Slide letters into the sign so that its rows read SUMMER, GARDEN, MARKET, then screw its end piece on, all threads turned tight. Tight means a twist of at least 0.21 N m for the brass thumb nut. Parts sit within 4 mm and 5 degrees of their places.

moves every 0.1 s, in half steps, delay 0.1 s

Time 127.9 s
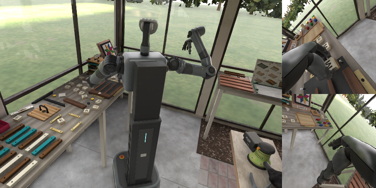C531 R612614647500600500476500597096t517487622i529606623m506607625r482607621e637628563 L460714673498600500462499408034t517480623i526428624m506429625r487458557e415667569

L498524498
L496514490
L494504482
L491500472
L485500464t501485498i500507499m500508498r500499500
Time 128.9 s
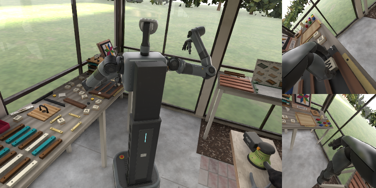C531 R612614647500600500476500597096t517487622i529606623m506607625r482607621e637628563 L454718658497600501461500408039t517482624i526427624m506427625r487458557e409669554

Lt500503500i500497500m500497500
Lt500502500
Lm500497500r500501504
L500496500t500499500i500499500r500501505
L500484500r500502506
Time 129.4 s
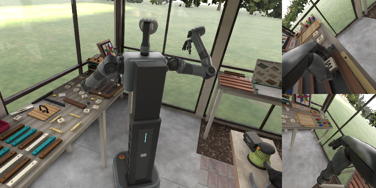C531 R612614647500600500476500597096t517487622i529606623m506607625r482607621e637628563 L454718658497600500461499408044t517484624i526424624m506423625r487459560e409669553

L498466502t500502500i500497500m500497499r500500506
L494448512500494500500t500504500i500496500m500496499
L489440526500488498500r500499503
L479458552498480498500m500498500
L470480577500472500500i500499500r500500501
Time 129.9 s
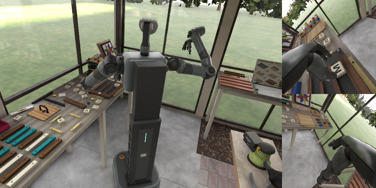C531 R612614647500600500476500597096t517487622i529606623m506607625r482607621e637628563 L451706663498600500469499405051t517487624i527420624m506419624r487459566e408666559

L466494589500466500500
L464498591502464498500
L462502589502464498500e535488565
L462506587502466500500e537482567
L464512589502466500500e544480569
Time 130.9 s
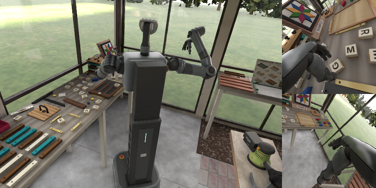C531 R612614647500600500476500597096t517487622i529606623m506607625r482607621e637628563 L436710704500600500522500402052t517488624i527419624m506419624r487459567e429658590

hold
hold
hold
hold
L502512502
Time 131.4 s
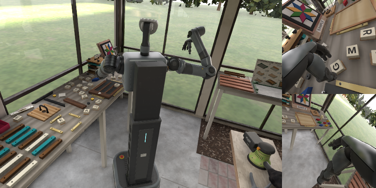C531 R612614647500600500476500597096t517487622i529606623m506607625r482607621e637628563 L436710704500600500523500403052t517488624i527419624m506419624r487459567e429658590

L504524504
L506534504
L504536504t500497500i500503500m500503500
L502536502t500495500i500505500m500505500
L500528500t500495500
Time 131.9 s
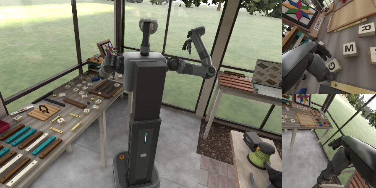C531 R612614647500600500476500597096t517487622i529606623m506607625r482607621e637628563 L437718705500600500522500403047t517486624i526422624m506421624r487459567e433659592

L500516498t500495500i500504500m500505500
L500506498t500496500i500504500m500505500
Lt500496500i500504500m500505500
Lt500496500i500504500m500505500
Lt500499500i500499500m500501500
Lt501492499i500502500m500503499r500500499
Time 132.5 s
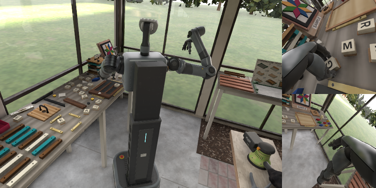C531 R612614647500600500476500597096t517487622i529606623m506607625r482607621e637628563 L437720704500600500522500403037t517481624i526427625m506428625r487459567e433659592

Lt501484497i500506499m500506498r500500497
Lt501480495i499509498m500509497
L500490500r500500497
L500470500t501481496i499511498m500511497r500500497
L502446496500504500500t502481496
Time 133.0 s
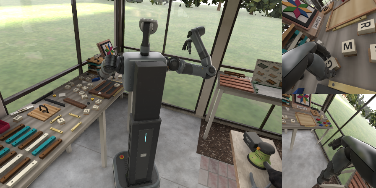C531 R612614647500600500476500597096t517487622i529606623m506607625r482607621e637628563 L437718704500600500523500403035t516479623i526427624m506428624r487459563e432659591

L504428486500508500500r500500497
L507438472500518500500i499510498r500500497
L513470456500530500500
L517498444498538500500r500499497e451512453
L517506440498540498500
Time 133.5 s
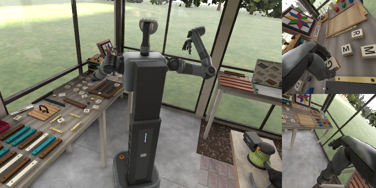C531 R612614647500600500476500597096t517487622i529606623m506607625r482607621e637628563 L440706696499600501502501400034t516479623i526428624m506428624r487459558e422661583

L517508442498540498500
L519510442498538500500r500499499
L519508446498536500500
L517506450498534498500
L511504466500524498500
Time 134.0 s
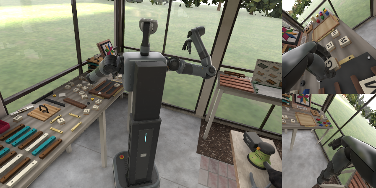C531 R612614647500600500476500597096t517487622i529606623m506607625r482607621e637628563 L444708681500600500468500405034t516479623i526428624m506428624r486458557e412663572

L504502484500512500500
hold
hold
hold
hold
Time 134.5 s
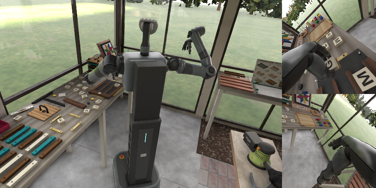C531 R612614647500600500476500597096t517487622i529606623m506607625r482607621e637628563 L445708679499600500463500407034t516479623i526428624m506428624r486458557e411662571

L500512498500500498500
L500524498
L500534498
L500534500502502500500
L500530500
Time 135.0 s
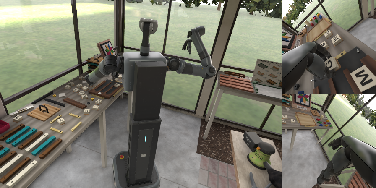C531 R612614647500600500476500597096t517487622i529606623m506607625r482607621e637628563 L445715679500600501463501407034t516479623i526428624m506428624r486458557e412664570

L500524498
L498514490
L494504482
L489502472
L485500464t502485497i499507499m500508498
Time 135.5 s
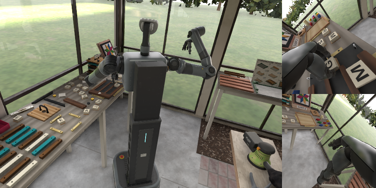C531 R612614647500600500476500597096t517487622i529606623m506607625r482607621e637628563 L444718676500600501463501407034t516479623i526428624m506428625r486458557e411665566

L481500452t501495499i500502499m500503499
L479500446t500501500i500499500m500499500
L483500454t500501500i500499500m500499500
L487500466t500502500i500498500m500498500
L494500482t500502500i500498500m500498500
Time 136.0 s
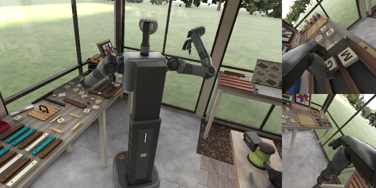C531 R612614647500600500476500597096t517487622i529606623m506607625r482607621e637628563 L439718664500600501463501407039t517481624i526426625m506426625r486458557e406665555

Lt500503500i500497500m500497500
Li500498500r500500501
Lt500501500r500501505
L500496500r500502506
L500480500r500502507
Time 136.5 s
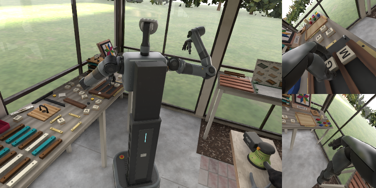C531 R612614647500600500476500597096t517487622i529606623m506607625r482607621e637628563 L439718663500600501463501407044t517484624i526423625m506423625r487459561e406665554

L494460500t500502500i500497500m500497500r500501505
L472446493500498500500t500503500r500500504
L446444485500496500500i500497500m500497500
L419462474500494500500
L399482470500494500500
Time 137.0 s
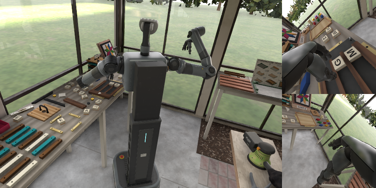C531 R612614647500600500476500597096t517487622i529606623m506607625r482607621e637628563 L428706660500600502465501406050t516486624i527420625m506420625r487460566e399659550

L391494468498494500500
L391500468498494500500
L391500470500494500500
L391500470500494500500
L391500468498494500500
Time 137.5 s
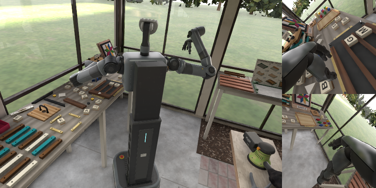C531 R612614647500600500476500597096t517487622i529606623m506607625r482607621e637628563 L399705652500600501470501405050t516487624i527420625m506420625r487460566e393651540

L391500468498494500500
L391502470500492500500
L393504470500492500500
L393506468498494502500
L391506468498494502500
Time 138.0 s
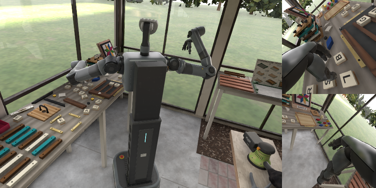C531 R612614647500600500476500597096t517487622i529606623m506607625r482607621e637628563 L370706644500600501476501403050t516487624i527420625m506420625r487460566e390646537

L391508470500494500500
L393510470500494500500
L393512470500494500500
L397510472500494502500
L419510476498494502500
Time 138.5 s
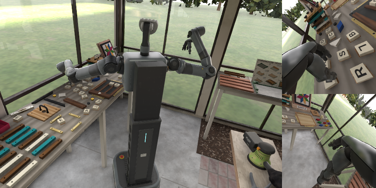C531 R612614647500600500476500597096t517487622i529606623m506607625r482607621e637628563 L341709636501600501481501402050t516487624i527420625m506420625r487460566e390645547

L444508483
L472504491
hold
hold
hold
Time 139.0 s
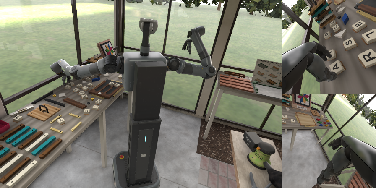C531 R612614647500600500476500597096t517487622i529606623m506607625r482607621e637628563 L334710634500600500483500401050t516487624i527420625m506420625r487460566e391644553

hold
hold
L502510500
L504522502
L504528502
L502526502
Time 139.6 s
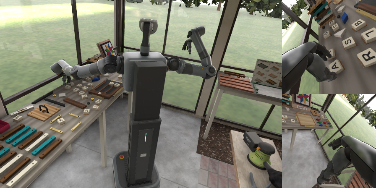C531 R612614647500600500476500597096t517487622i529606623m506607625r482607621e637628563 L334713634500600500483500401050t516487624i527420625m506420625r487460566e392645555

L502526502
L500524502
L500522500
L500518498t500496500i500503500m500503500
L500510500t500494500i500505500m500505500
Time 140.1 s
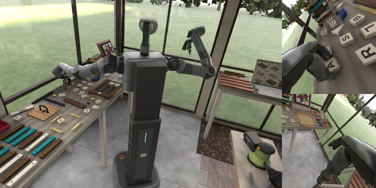C531 R612614647500600500476500597096t517487622i529606623m506607625r482607621e637628563 L334719634500600500483500401050t516487624i527420625m506420625r487460566e394646559

L500506500m500505500
L500502500t500495500i500505500m500505500
Lt500496500i500505500m500505500
Lt500496500i500505500m500505500
Lt501497500i500501500m500502500
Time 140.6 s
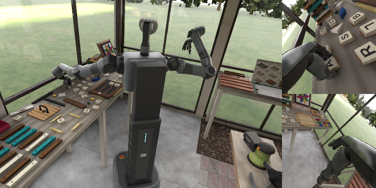C531 R612614647500600500476500597096t517487622i529606623m506607625r482607621e637628563 L334721634500600500483500401038t516481624i526426625m506426625r487460566e394646560

Lt501489498i500503499m500504498r500500498
Lt502481496i500507498m500507497r500500497
Lt502480495i499508498m500508497
L500500498t501480495i499510498m500510497r500500497
Lr500500497
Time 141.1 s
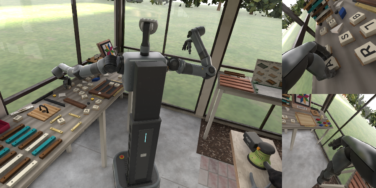C531 R612614647500600500476500597096t517487622i529606623m506607625r482607621e637628563 L334721634500600500483500401035t517479623i526427624m506427624r487459564e394646560

hold
Lr500500497
hold
L500490500
L500470500i499510498r500499498
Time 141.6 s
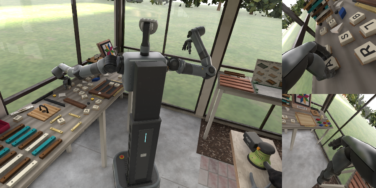C531 R612614647500600500476500597096t517487622i529606623m506607625r482607621e637628563 L334720634500600500483500401034t516478623i526427624m506427624r487459559e394646559

L508448502
L524432509e479484442
L550438519502502500500t502481496r500499498e479484440
L579460532502504500500
L601484542500506498500
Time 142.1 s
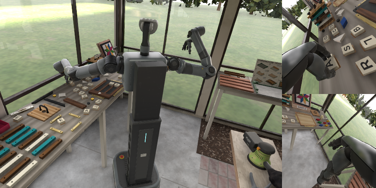C531 R612614647500600500476500597096t517487622i529606623m506607625r482607621e637628563 L344706638499600500482500402035t516479623i526427624m506427624r487458557e389644545

L607494546500506498500
L607500546500506498500
L607500544500506500500
L605500542500506500500
L605500542502506500500
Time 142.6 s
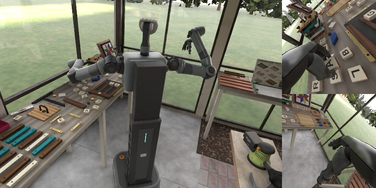C531 R612614647500600500476500597096t517487622i529606623m506607625r482607621e637628563 L373705650500600500477500403035t516479623i526427624m506427624r486458556e391647542

L605500544502506498500
L605500544500506498500
L605500544500506500500
L605502544500506500500
L605504544500506500500
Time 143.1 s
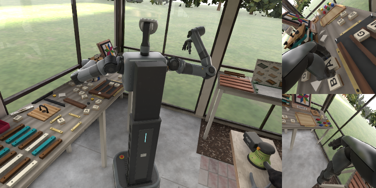C531 R612614647500600500476500597096t517487622i529606623m506607625r482607621e637628563 L401706661500600500471500404035t516479623i526427624m506427624r486458556e395653549

L605506544502506500500
L605506542502506500500
L603506542500506500500
L603506542500506500500
L603508544500506500500
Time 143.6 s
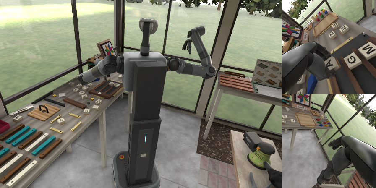C531 R612614647500600500476500597096t517487622i529606623m506607625r482607621e637628563 L429707672500600500466500406035t516479623i526427624m506427624r486458556e404659562

L591508538
L567506528502504500500
L540504515
hold
hold
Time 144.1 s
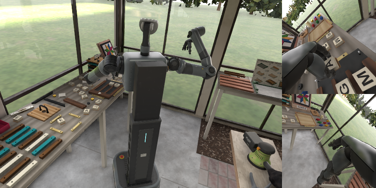C531 R612614647500600500476500597096t517487622i529606623m506607625r482607621e637628563 L445708679500600501463500407035t516479623i526427624m506427624r486458556e411662570

L498500498
hold
L500506500498500500500
L500518500496500500500
L500530500496500500500
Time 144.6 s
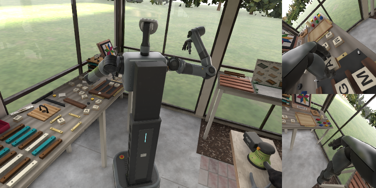C531 R612614647500600500476500597096t517487622i529606623m506607625r482607621e637628563 L445710679500600499463499407035t516479623i526427624m506427624r486458556e411662571

L498534498
L498534498498500500500
L500528500
L498520496
L496508486
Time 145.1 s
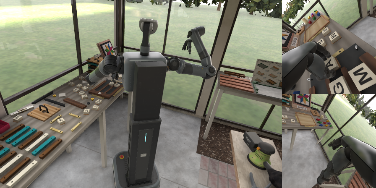C531 R612614647500600500476500597096t517487622i529606623m506607625r482607621e637628563 L445718678500600498463498407035t516479623i526427624m506427624r486458556e413664571

L491502476e482498478
L487502468
L483502458t502490498i500505499m500505499
L481500448t501500500i500501500m500501500
L481500448t500501500i500499500m500499500
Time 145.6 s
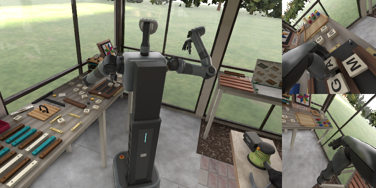C531 R612614647500600500476500597096t517487622i529606623m506607625r482607621e637628563 L441718669500600498463498407036t516479623i526427624m506427625r486458556e407664562

L485500458t500501500i500498500m500498500
L491500472t500501500i500497500m500498500
Lt500502500i500497500m500497500
Lt500503500
Lt500503500i500499500m500499500r500500501
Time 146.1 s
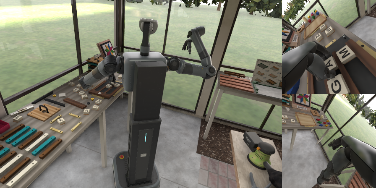C531 R612614647500600500476500597096t517487622i529606623m506607625r482607621e637628563 L439718663500600498464498407042t516482624i526423624m506423625r486458556e405664556

Lr500501505
L498490500t500501500r500502507
L498472500r500502506
L488452498t501505500i500495500m500495500r500501505
L468440491r500500504
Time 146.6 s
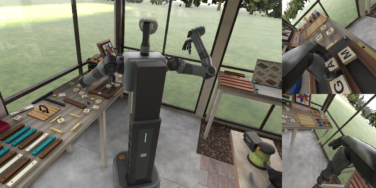C531 R612614647500600500476500597096t517487622i529606623m506607625r482607621e637628563 L438713663500600498464498407046t516485624i526422624m506423625r487460564e403662556

L438448485
L413470476500502500500m500498500
L397488472500504500500
L391498472
L393500474500502500500
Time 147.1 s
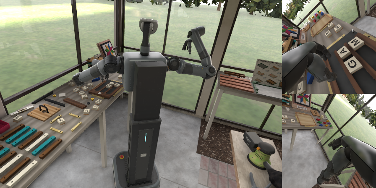C531 R612614647500600500476500597096t517487622i529606623m506607625r482607621e637628563 L415705657500600498462498408054t517489624i527418624m506418625r487460566e394653548

L395500474500502500500
L395500474502502500500
L393504474502502500500
L393508474500504500500
L393510472
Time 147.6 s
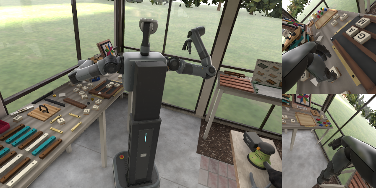C531 R612614647500600500476500597096t517487622i529606623m506607625r482607621e637628563 L386706650500600499459499409054t517489624i527418624m506418625r487460566e391647543

L397512474500502500500
L399514474502502500500
L412514478
L434512483500502500500
L460506491
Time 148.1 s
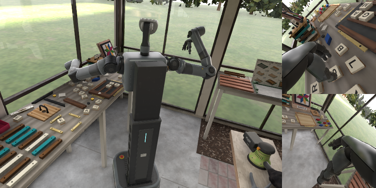C531 R612614647500600500476500597096t517487622i529606623m506607625r482607621e637628563 L362710644501600500458501409054t517489624i527418624m506418625r487460566e391646547

L484502496
hold
hold
L504512500
L504526502
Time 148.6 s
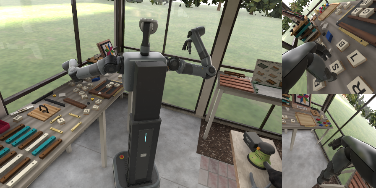C531 R612614647500600500476500597096t517487622i529606623m506607625r482607621e637628563 L360711644500600500458500409054t517489624i527418624m506418625r487460566e391646548

L504536502
L502536500t500496500i500503500m500503500
L502534500t500494500i500505500m500505500
L500528500m500505500
L500516500t500496500i500505500m500505500
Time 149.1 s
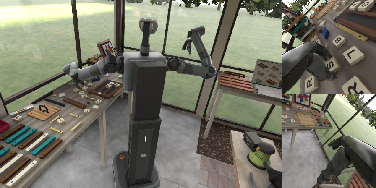C531 R612614647500600500476500597096t517487622i529606623m506607625r482607621e637628563 L361720644500600500458500409045t517484624i526422624m506422625r487460566e393650551

Lt500496500i500504500m500505500
Li500504500m500505500
Lt500496500i500504500m500505500
Lt500501500i500504500m500501500
Lt499500500i500499500m500501500
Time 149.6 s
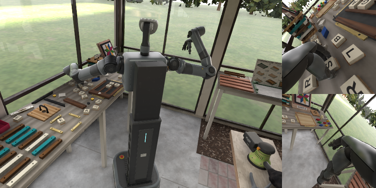C531 R612614647500600500476500597096t517487622i529606623m506607625r482607621e637628563 L361720644500600500458500409038t517482624i526427625m506428625r487460566e394650551

L500496500t500492499i500502500m500504499r500500499
L500480500t501483497i500505499m500507498r500500497
L502460502t502479495i499509498m500510496
L514440508t502481496i499509498r500500497
L530430517500498500500t502481496i499511498m500512497r500500497e482472480
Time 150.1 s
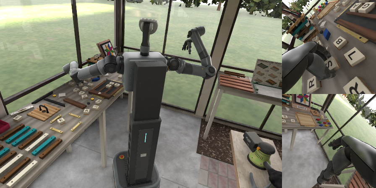C531 R612614647500600500476500597096t517487622i529606623m506607625r482607621e637628563 L362713645500600500458500409035t517479623i526428624m506428624r487460563e392648549

L557446533m500511497
L583472548500498500500i499510498r500500497
L597492556500498500500
L597498558500498500500t502480495r500500497
L597500558
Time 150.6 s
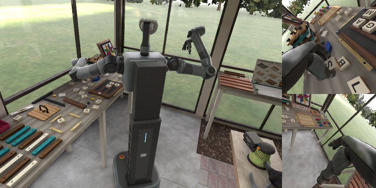C531 R612614647500600500476500597096t517487622i529606623m506607625r482607621e637628563 L383705657500600500460500409034t517480624i526428625m506429625r487460559e392647550

L597500558500498500500
L597502556r500499499
L597504556502496500500
L597506558
L595508558r500499499
